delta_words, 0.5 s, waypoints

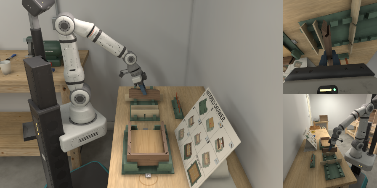R 26 749 1380, 38 92 -4, 10 0 100, 15. Camera 1717, 0 48 88, 100 -1 0

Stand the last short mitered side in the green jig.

R right 2 up 19 near 48 cw 34 close 14
